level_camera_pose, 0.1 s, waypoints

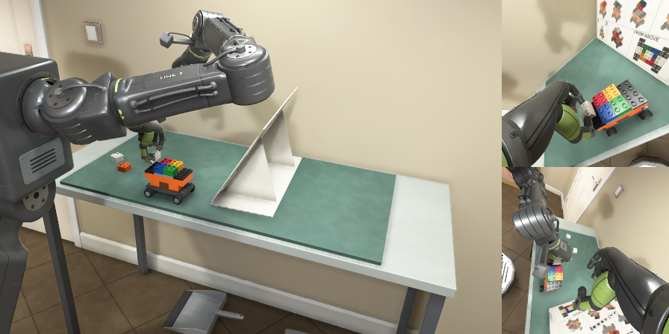R -164 358 1108, 0 100 0, -59 0 81, 25, tips 17 19 107, 16 75 107, 7 43 74, -10 40 66, -22 39 59. L -269 562 1154, 0 100 0, -35 0 -93, 16, tips 17 -26 107, 17 -68 108, 6 -45 62, -10 -43 56, -22 -41 51. Base. Camera 693, 2 45 89, 100 -4 0
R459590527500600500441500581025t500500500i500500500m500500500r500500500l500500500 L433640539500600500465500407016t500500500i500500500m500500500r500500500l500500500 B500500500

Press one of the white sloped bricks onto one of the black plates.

Rt500501500m500500499 L433641539500600499463499407001t500493497i501507498
